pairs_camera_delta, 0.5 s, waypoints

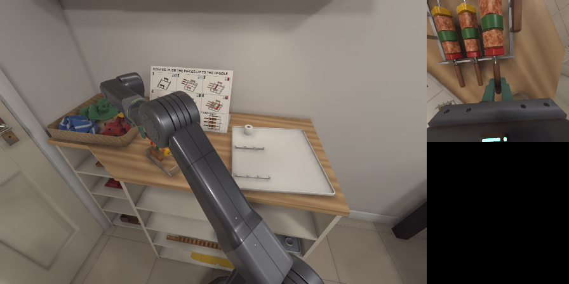R -296 -34 803, 0 78 63, -67 47 -57, 13. Base. Head 40 39. Camera 673, 0 -78 -63

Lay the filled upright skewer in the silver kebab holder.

position x=+0 y=+25 z=+22 rotation rx=-0.8 ry=+0.5 rz=-0.6 grip=-13 | base forward=+0 left=+0 turn_left=+0.0 | head pan=-0.1 tilt=+0.0
